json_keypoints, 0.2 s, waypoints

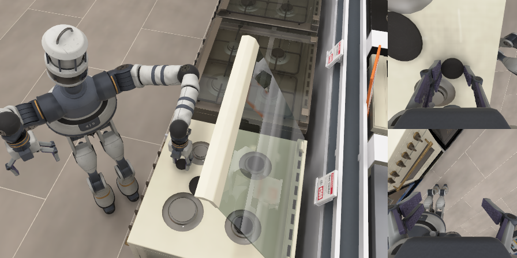R 345 -220 272, 0 0 -100, 0 -100 0, 120. L 444 264 27, 0 0 -100, -79 -62 -1, 49. Camera 1131 -53 1303, -51 28 -81, 49 87 -1
{"right": {"points": [344.7, -220.1, 391.9, 344.7, -150.1, 271.9, 344.7, -290.1, 271.9]}, "left": {"points": [444.0, 263.6, 147.3, 417.3, 242.5, 27.1, 471.7, 285.5, 27.5]}}

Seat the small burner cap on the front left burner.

{"right": {"points": [344.5, -220.2, 392.0, 344.5, -150.2, 272.0, 344.5, -290.2, 272.0]}, "left": {"points": [441.9, 282.7, 170.3, 418.9, 264.7, 50.1, 465.9, 301.7, 50.5]}}
